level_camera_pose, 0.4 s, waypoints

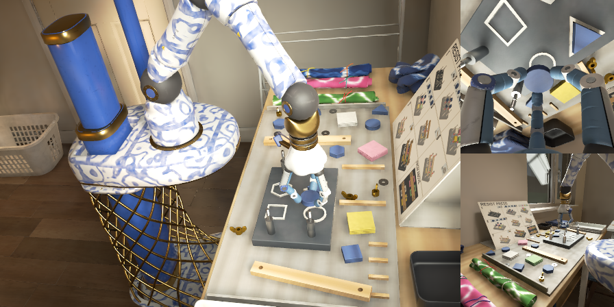R 52 733 805, -1 100 -1, 100 1 10, 38, tips 0 -25 146, 25 15 146, -24 14 146. Base. Camera 830, -11 58 81, 98 18 0
R513683451499600499600501510038t500500500i500500500m500500500 B500500500

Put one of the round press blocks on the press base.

R515692453500600499600500510024t500510496i487492495m513492495
